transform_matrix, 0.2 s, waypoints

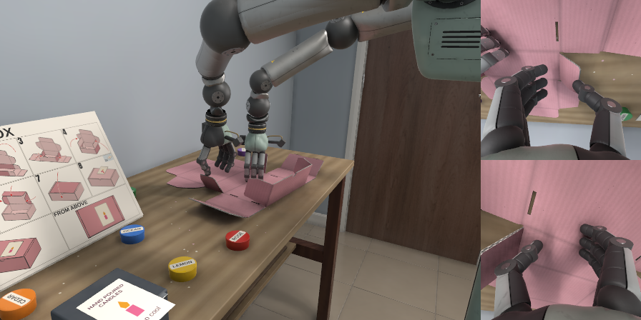R 597 -39 20, 0 1 -100, -50 86 1, 60, tips 0 -39 145, 23 38 147, 0 38 147, -23 38 147. L 620 139 81, 14 -12 -98, 9 99 -11, 40, tips 0 28 144, 23 -29 146, 0 -30 146, -23 -30 146. Base. Camera -56 865 423, 59 -75 -30, -78 -63 2
right matrix: -0.864 -0.503 -0.001 0.597 -0.503 0.864 0.009 -0.039 -0.004 0.008 -1.000 0.020; gripper: 0.060; thumb: 0.000 -0.039 0.145; index: 0.023 0.038 0.147; middle: 0.000 0.038 0.147; ring: -0.023 0.038 0.147
left matrix: -0.986 0.086 0.144 0.620 0.069 0.991 -0.118 0.139 -0.153 -0.106 -0.982 0.081; gripper: 0.040; thumb: 0.000 0.028 0.144; index: 0.023 -0.029 0.146; middle: 0.000 -0.030 0.146; ring: -0.023 -0.030 0.146
base: 0.000 0.000 0.000

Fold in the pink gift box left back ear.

right matrix: -0.866 -0.500 0.009 0.596 -0.500 0.866 0.000 -0.039 -0.007 -0.005 -1.000 0.002; gripper: 0.064; thumb: 0.000 -0.044 0.146; index: 0.023 0.049 0.148; ring: -0.023 0.037 0.147
left matrix: -0.987 0.085 0.136 0.621 0.084 0.996 -0.014 0.125 -0.136 -0.002 -0.991 0.082; gripper: 0.031; thumb: 0.000 0.019 0.141; index: 0.023 -0.030 0.147; ring: -0.023 -0.029 0.146
